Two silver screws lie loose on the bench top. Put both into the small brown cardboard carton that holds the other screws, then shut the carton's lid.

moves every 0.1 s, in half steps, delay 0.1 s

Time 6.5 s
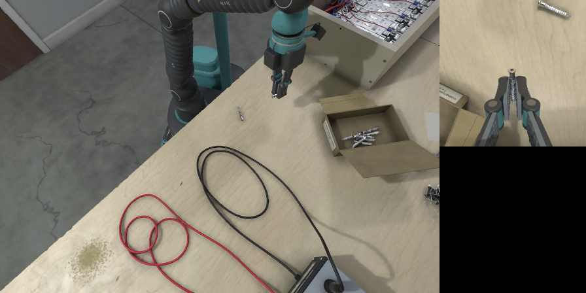C565 R529627344500598481437515576005e461613409

R589502447486464499500
R589506449487464502500
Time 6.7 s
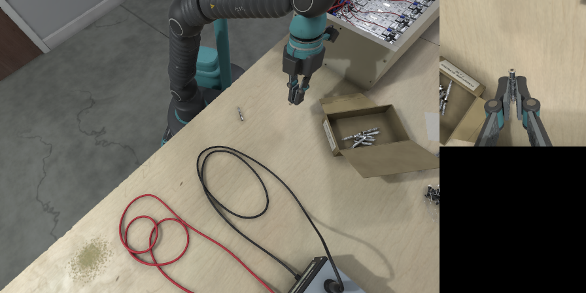C565 R537627340503597478430518569005e465614406

R584512450487462502500
R581520458489462502500
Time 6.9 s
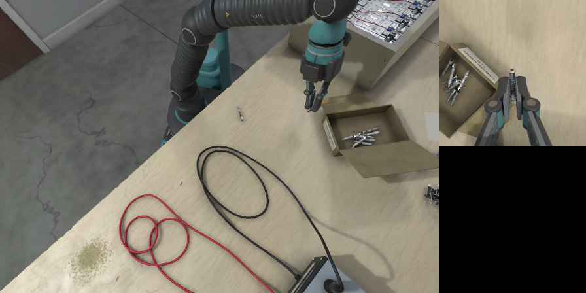C565 R548629333506596473419520555005e477621398

R575524467489462502500
R567534476493464505500
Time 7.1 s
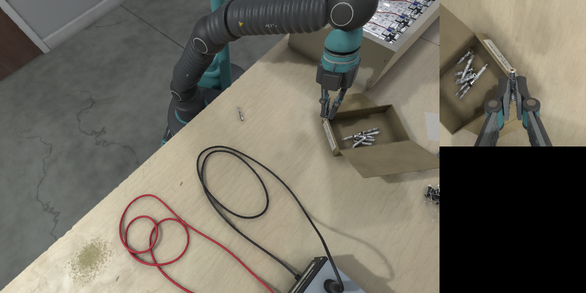C565 R557631330509595471412521542005e484625395

R558540482495464505500
R546542492497468506500
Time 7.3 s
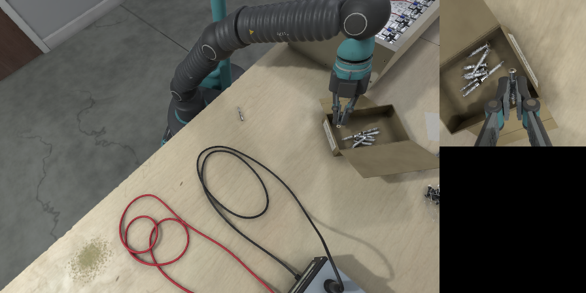C565 R563636327510595470406519530005e488628392

R532538502499474504500
R522530504501480504500
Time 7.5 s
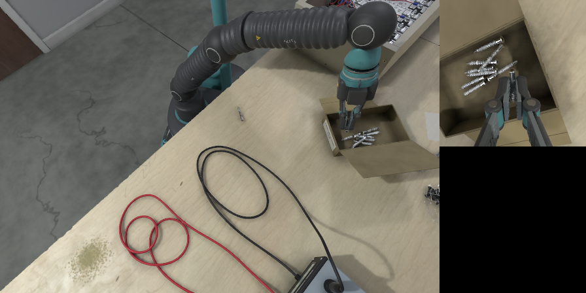C565 R566639327511595471404518522005e489629392

R511520504502488502500
R506510503502494500500
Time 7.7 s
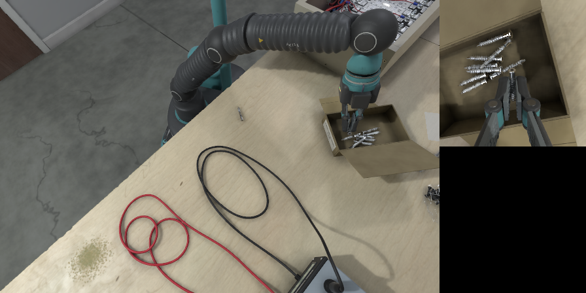C565 R568642328511595472403516515005e490629392

R500500502500498500500
hold
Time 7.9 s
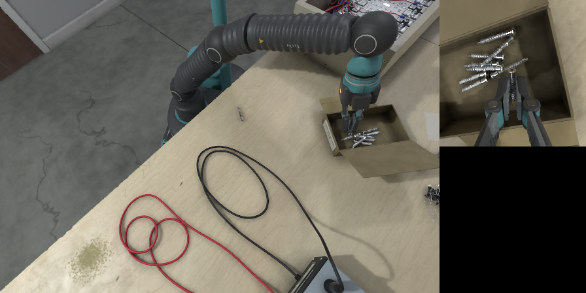C565 R569643328512595473402516514005e489629393

R500498500
hold
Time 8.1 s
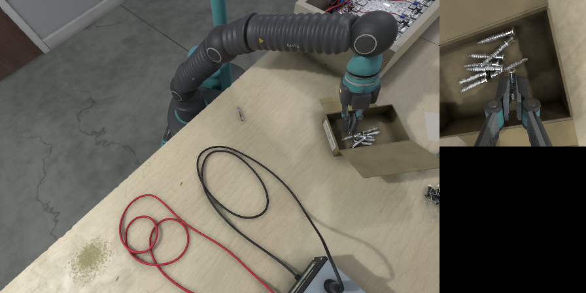C565 R569643328512595472402516514005e490629393

hold
R498500500500500500511
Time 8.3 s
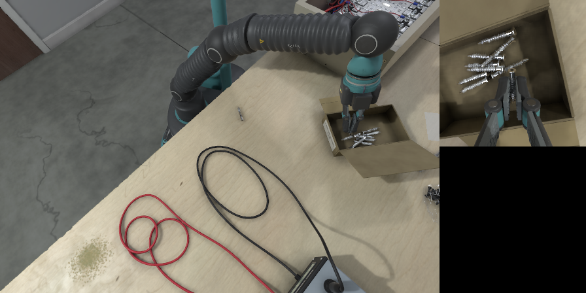C565 R569643328512595472402516514005e490629393

hold
hold
hold
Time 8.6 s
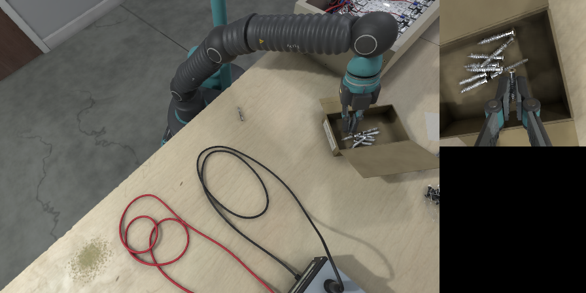C565 R569643328512595472402516514009e490629393

hold
hold
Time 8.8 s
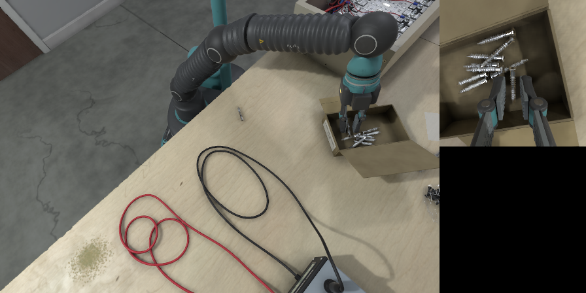C565 R569643328512595472402516514017e490629393

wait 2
R491482503502496502509
R481462507504492503500
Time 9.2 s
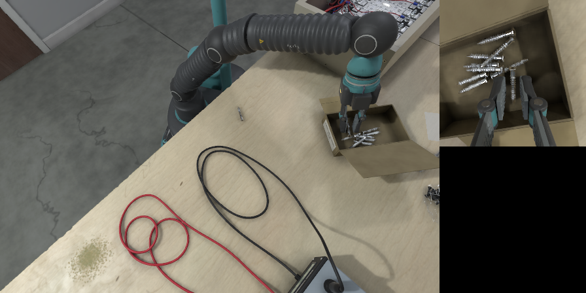C565 R569643328512595472402516514017e490629393

R461446513507488505500
R444440518509486508500
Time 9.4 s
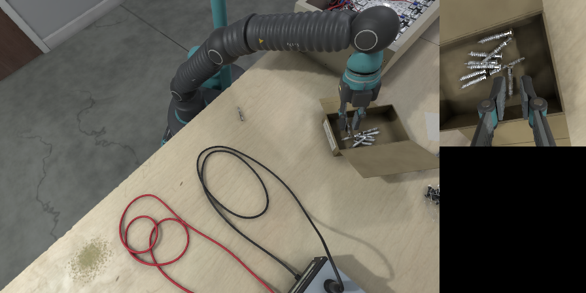C565 R566637329511596475402514510017e490630391

R423450523511484508500
R408464526511484508500
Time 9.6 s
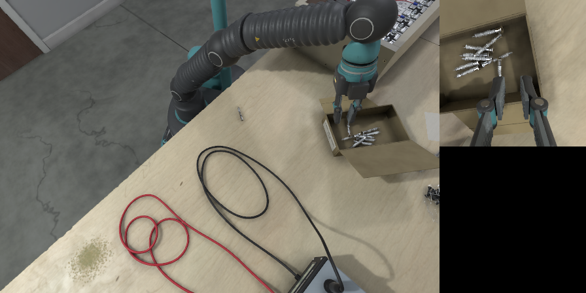C565 R559631331510597478401511505026e487628391

R400478527511486508500
R400490525511488508500
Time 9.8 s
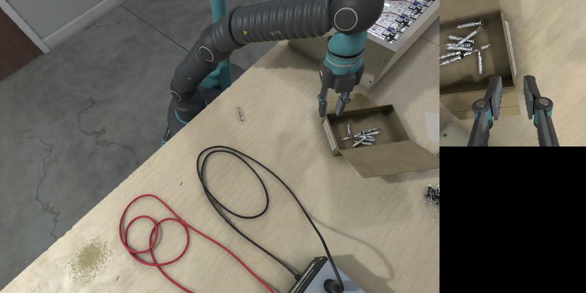C565 R549628334508598483400508500026e478622395

R398494524511488508500
R398498524511488508500
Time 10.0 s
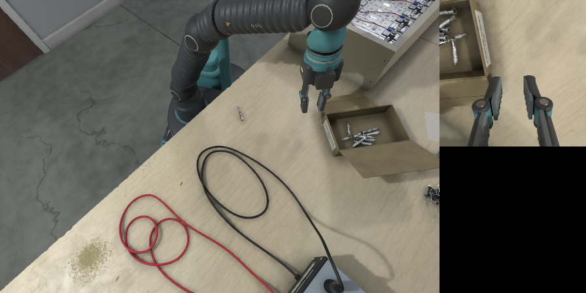C565 R538627336506599487400506495026e469617400

R400506523511488508500
R400514523509486508500
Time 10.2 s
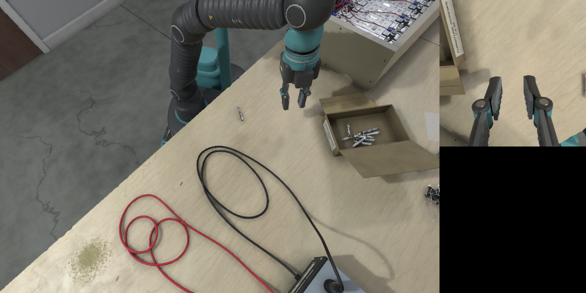C565 R529627338505599490400504492026e465615402

R405522521509486506500
R409530520509488506500
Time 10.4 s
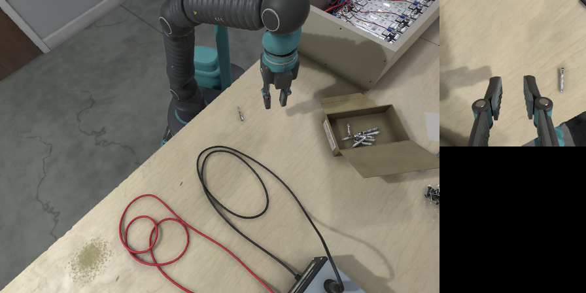C565 R516629341502600495401502485026e453611410

R426538517508490503500
R443538514504492503500
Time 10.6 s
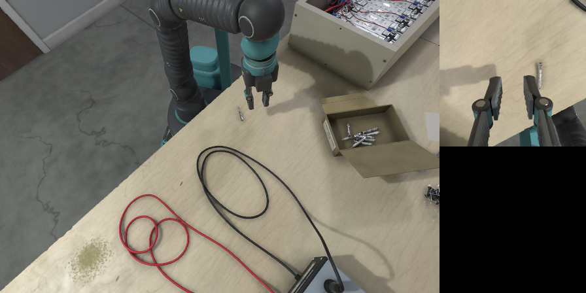C565 R507633343501600498402501481026e448610415

R460532509502496502500
R473522505502498500500
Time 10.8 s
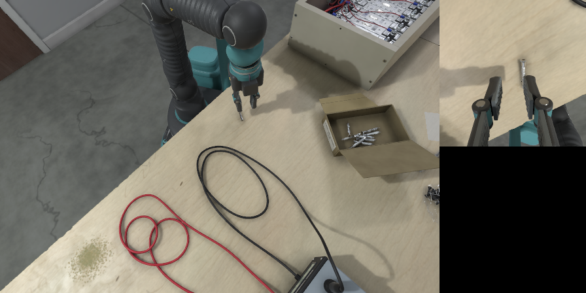C565 R501637345501600499402500479026e445609419

R487512504502498500500
hold
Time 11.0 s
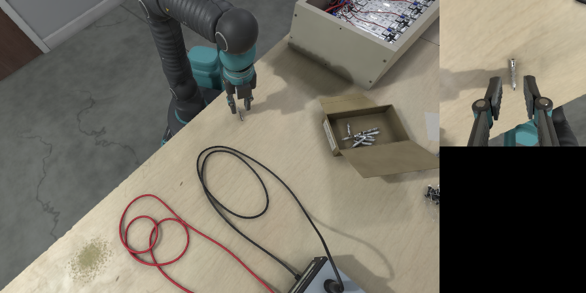C565 R499639345501600500402501478026e444609420

hold
hold
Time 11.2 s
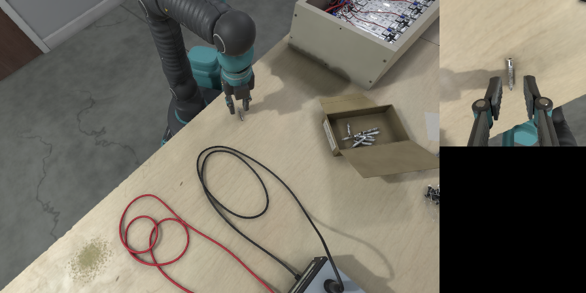C565 R499640345500600500403500478026e444609420

R503514496
R507526495
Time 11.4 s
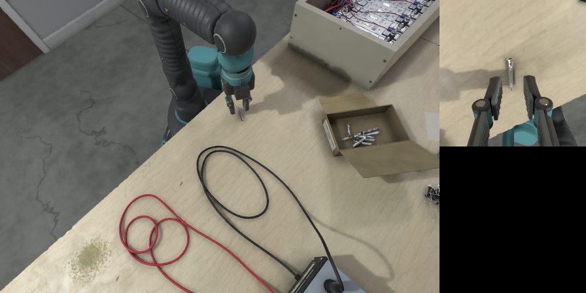C565 R499641345500600500403500478026e444609420

R505528495
R500522498
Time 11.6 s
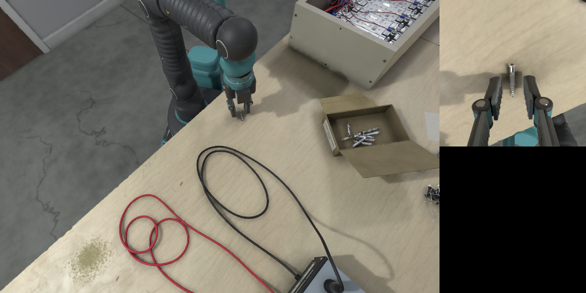C565 R500644345500600500403500478026e444609420

hold
hold
